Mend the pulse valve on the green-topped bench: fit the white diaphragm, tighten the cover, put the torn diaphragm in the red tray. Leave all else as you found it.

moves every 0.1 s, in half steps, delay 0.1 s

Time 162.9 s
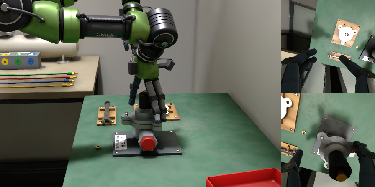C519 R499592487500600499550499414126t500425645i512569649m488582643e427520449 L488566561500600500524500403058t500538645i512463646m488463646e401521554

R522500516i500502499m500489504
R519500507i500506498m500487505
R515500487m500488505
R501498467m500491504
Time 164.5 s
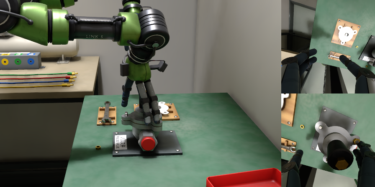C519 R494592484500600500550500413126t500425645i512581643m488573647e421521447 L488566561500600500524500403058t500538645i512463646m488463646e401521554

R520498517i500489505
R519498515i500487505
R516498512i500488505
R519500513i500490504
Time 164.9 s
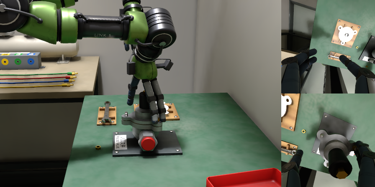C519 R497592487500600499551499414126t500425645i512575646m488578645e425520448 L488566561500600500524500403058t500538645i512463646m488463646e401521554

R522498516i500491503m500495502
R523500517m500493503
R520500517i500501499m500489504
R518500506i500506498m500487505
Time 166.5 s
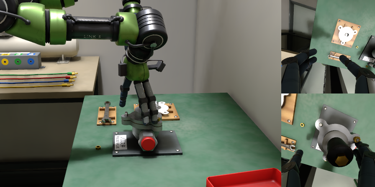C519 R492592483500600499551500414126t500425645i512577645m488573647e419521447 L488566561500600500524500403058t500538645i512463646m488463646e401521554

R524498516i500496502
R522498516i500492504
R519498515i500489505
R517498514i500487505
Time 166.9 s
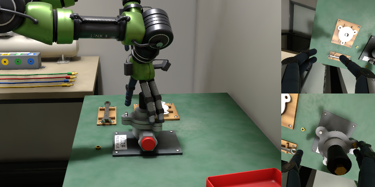C519 R496592486500600500551500414126t500425645i512580644m488574646e423520448 L488566561500600500524500403058t500538645i512463646m488463646e401521554

R516500512i500487505
R517500514i500489504
R522498516i500491503m500496502
R523498517m500493503
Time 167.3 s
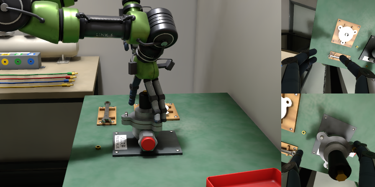C519 R499592487501600500550499414126t500425645i512569648m488582643e427520449 L488566561500600500524500403058t500538645i512463646m488463646e401521554

R522500516i500501500m500489505
R518500506i500506498m500488505
R514500485m500489505
R509498474i500504498
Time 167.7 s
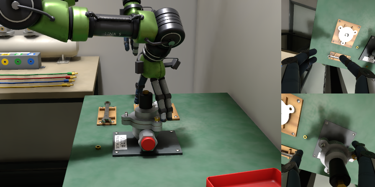C519 R503592489500600500552499414126t500425645i512572648m488573647e430519450 L488566561500600500524500403058t500538645i512463646m488463646e401521554

R506500476
R502500487
Ri500501500m500499500
Rm500501499
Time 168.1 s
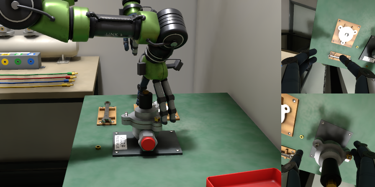C519 R504592486500600500552500414126t500425645i512573647m488569649e431519450 L488566561500600500524500403058t500538645i512463646m488463646e401521554

Rm500504498
R496498498m500505498
R478498487
R459498474
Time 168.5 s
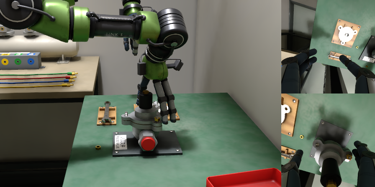C519 R503592485500600500552500414126t500425645i512574647m488573647e430519449 L488566561500600500524500403058t500538645i512463646m488463646e401521554

R440500467
R434500470
R444500490
R461498510
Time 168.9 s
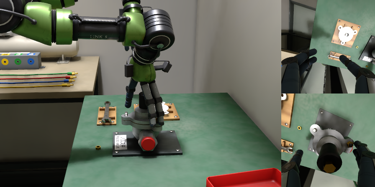C519 R493592481501600500551500414126t500425645i512574647m488573647e419521446 L488566561500600500524500403058t500538645i512463646m488463646e401521554

R486498520
R504500517
R515500514
R519500513
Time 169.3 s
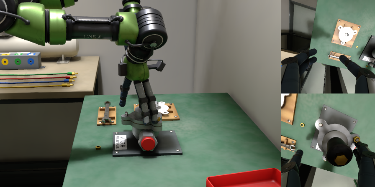C519 R492592483500600499551499414126t500425645i512577646m488573647e419521447 L488566561500600500524500403058t500538645i512463646m488463646e401521554

R522498513
R522498516i500493503
R519500515i500490504
R519500515i500489504
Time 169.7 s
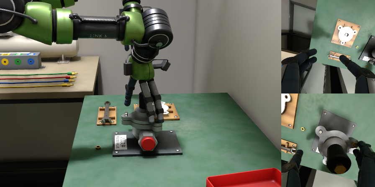C519 R496592485500600500551500414126t500425645i512580644m488573647e423521448 L488566561500600500524500403058t500538645i512463646m488463646e401521554

R517498514i500488504
R516500512i500491503
R520498514
R522500516i500495502m500493503
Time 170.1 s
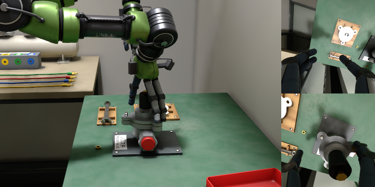C519 R499592487500600499551499414126t500425645i512570648m488581643e426520449 L488566561500600500524500403058t500538645i512463646m488463646e401521554

R522500516i500501500m500490504
R519500513i500505499m500488505
R515498495m500489504
R512498477m500491503
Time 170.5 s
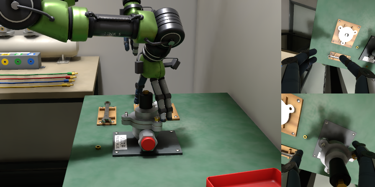C519 R503592489500600500552499414126t500425645i512572647m488574646e430519450 L488566561500600500524500403058t500538645i512463646m488463646e401521554

R508500472i500502499
hold
Rm500499501
Rm500501500
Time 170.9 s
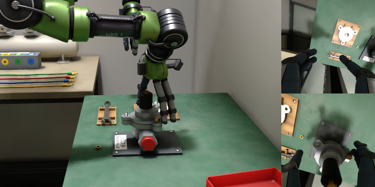C519 R504592486500600500552500414126t500425645i512574647m488568648e431519450 L488566561500600500524500403058t500538645i512463646m488463646e401521554

Rm500504499
Rm500505498
R497480500
R499446498m500503499
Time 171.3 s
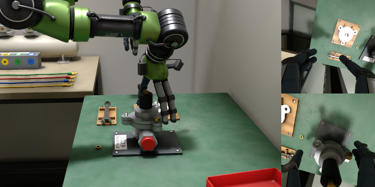C519 R504592486500600500552500414126t500425645i512574647m488572647e431519449 L488566561500600500524500403058t500538645i512463646m488463646e401521554

R499416498
R500398500
R499414498500504500500t500509500i500491500m500491500
R497446497500508500500t500513500i500488500m500488500
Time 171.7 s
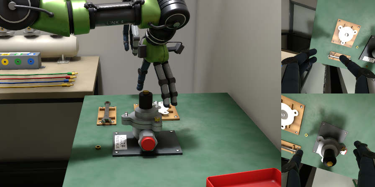C519 R504577486501600500551500414126t500426645i512572647m488572647e429519449 L488566561500600500524500403058t500538645i512463646m488463646e401521554

R498478491500514503500t500512500i500488500m500489500
R499494487501520502500t500512500i500489500m500490500
R501498483500524500500t500512500i500489500m500489500
R500500482500526500500t500512500i500489500m500489500
